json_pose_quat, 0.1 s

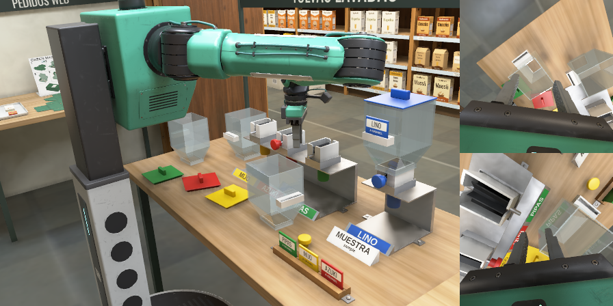R 432 -225 239, 0 -1 -100, -76 -65 0, 30. L 428 473 361, 0 0 -100, 73 -68 1, 60. Base. Camera -396 -1209 710, 48 80 -36, 84 -53 -8
{"right": {"position": [0.432, -0.225, 0.239], "rotation": [0.002, 0.909, -0.417, 0.002], "gripper": 0.030}, "left": {"position": [0.428, 0.473, 0.361], "rotation": [0.002, 0.918, 0.398, 0.002], "gripper": 0.060}, "base": [0.000, 0.000, 0.000]}

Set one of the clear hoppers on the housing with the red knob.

{"right": {"position": [0.422, -0.225, 0.237], "rotation": [0.003, 0.871, -0.491, 0.001]}, "left": {"position": [0.428, 0.472, 0.361]}}
